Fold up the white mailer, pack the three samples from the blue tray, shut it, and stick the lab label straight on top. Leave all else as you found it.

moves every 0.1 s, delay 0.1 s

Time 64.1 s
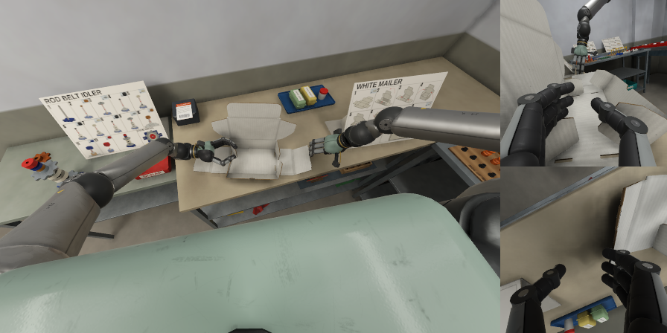C562 R579659357481593531402479503055t500463645i523536646m500535647r477535646e633550288 L479650349600500498498526403031t500524644i523475646m500475646r477468647e397598285 E489562

L499510498t500507501r500508499
Lt500505501r500509499
Lr500510498
Lr500510498
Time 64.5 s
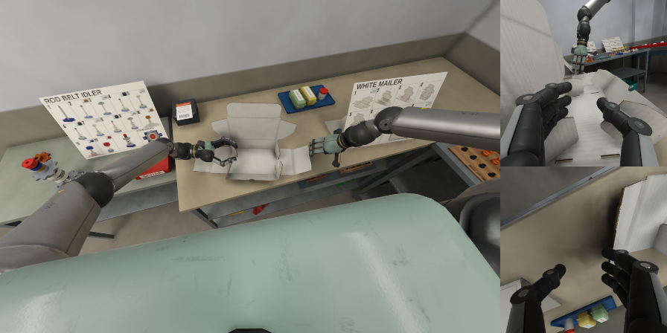C562 R579659357481593531402479503055t500463645i523536647m500535647r477535646e633550288 L479650349600500498498526404039t500530645i523474646m500473646r477469647e397598285 E489562

R496499499500500501500 Lr500511498
R483497495500500503500
R469494492500500505500i500501500 Lr500511498
R462493492500499508500 Lt500499499r500511498
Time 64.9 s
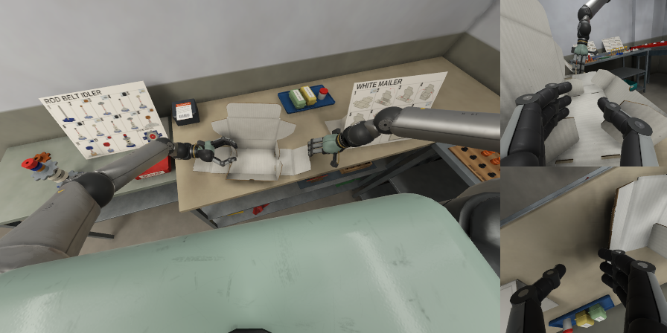C562 R573657356477592532403475504050t500463645i523527645m500530646r477535646e633550288 L479650349600500498498526404040t500531646i523474646m500473646r477470647e396598286 E489562

R460492497500499511500i500510501m500506501 Lt500498499r500512498
R461492500500499514500i500515502m500510502 Lr500513498
R464490506500500517500i500513501
R468485506500500521500i500509501m500502500 Lt500499500r500514497
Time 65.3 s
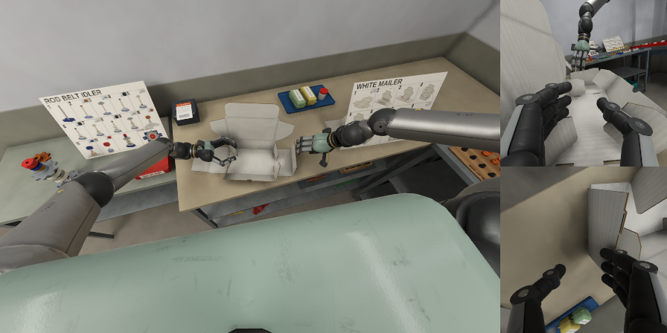C562 R557653356458585532411455503056t500463645i523536646m500536647r477536646e633551289 L479650349600500498498527404038t500529645i523474646m500473646r477470647e397598285 E489562

R470487503501500523500i500507501m500499500
R470491501501501523500 Lr500506499
R470496500501501523500i500502501 Lr500501500
R468503499501500522500 L499500499r500493501
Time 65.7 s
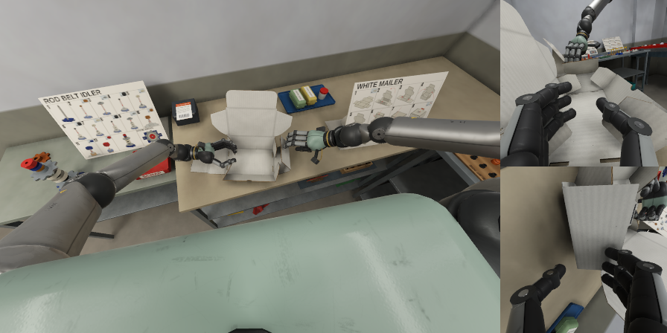C562 R545649357435569533428431503056t500463645i523541647m500536647r477536646e633553288 L479653348600500498498522403038t500529645i523474646m500473646r477482645e397598285 E489562

R468509498501500518500i500499500e486514523 Lr500492501
R476513499501500504500i500497500e486508523 Lr500493501
R483515498500500491500i500496500e489506517 Lr500495501
R489513495500500482500i500496500e492503512 Lr500496501
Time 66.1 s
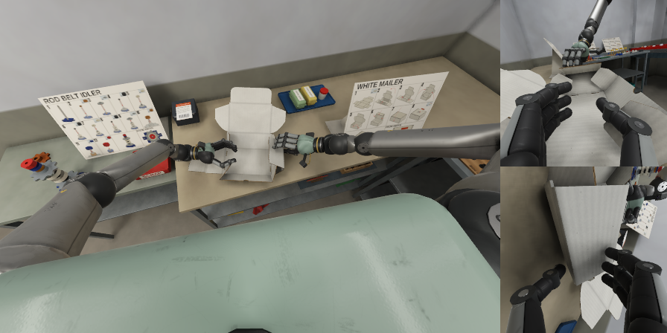C562 R533652357425557533440420502055t500463645i523543647m500536647r477536646e628558295 L479653348600500498498522402038t500529645i523474646m500473646r477475646e398598285 E489562

R493513492499500477500i500489499 Lr500497501
R494514491499500474500i500484499
R496516489499500473500i500479499m500492500 Lr500501500
R498518487499499472500i500473498m500487499r500499500
